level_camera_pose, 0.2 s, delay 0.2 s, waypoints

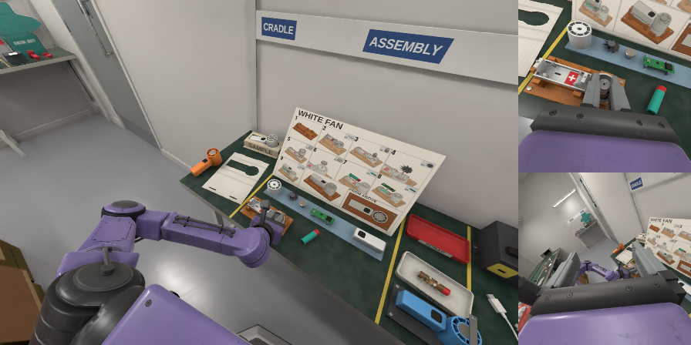R 276 114 54, -58 7 81, 77 36 53, 94. L 62 586 360, 39 53 75, 89 0 -46, 20. Base. Camera 1543, 0 71 70, 100 0 0
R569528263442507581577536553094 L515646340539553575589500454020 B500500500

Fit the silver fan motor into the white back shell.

R569528264442507581577536553094 L515647340538555574589500454030
